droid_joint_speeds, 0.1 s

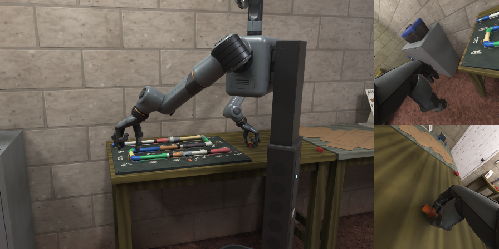R joints 30 78 -91 116 -114 75 28, 134 -322 20, 0 0 -100, -90 -44 0, 17, tips 17 28 124, 25 63 125, 6 60 125, -13 40 66. L joints -60 82 18 128 31 -31 57, 385 456 184, 0 1 -100, -99 -14 0, 56, tips 16 -11 123, 27 -83 124, 6 -83 124, -13 -40 67. Torso joints 781. Base. Camera -360 1380 543, 46 -86 -23, -88 -47 0

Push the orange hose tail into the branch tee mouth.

[0.00, 0.00, 0.00, 0.00, 0.00, 0.00, 0.00, 0.85, -0.001, -0.027, -0.004, 0.000, 0.000, 0.000, 0.000, -0.016, 0.000, 0.000, 0.000, 0.000, 0.00, 0.00, 0.00, 0.00, 0.00, 0.00, 0.00, 0.41, 0.000, 0.000, 0.000, 0.000, 0.000, 0.000, 0.000, 0.000, 0.000, 0.000, 0.000, 0.000, 0.000, 0.000, 0.000, 0.00]
